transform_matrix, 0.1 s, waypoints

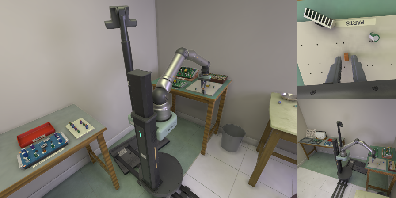R 672 -64 35, 0 0 -100, -2 100 0, 19. Base. Camera -602 -510 607, 63 61 -47, 66 -75 -8
matrix: -1.000 -0.018 0.004 0.672 -0.018 1.000 0.000 -0.064 -0.004 0.000 -1.000 0.035; gripper: 0.019
base: 0.000 0.000 0.000

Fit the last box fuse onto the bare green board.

matrix: -1.000 -0.014 0.008 0.672 -0.014 1.000 -0.003 -0.064 -0.008 -0.003 -1.000 0.035
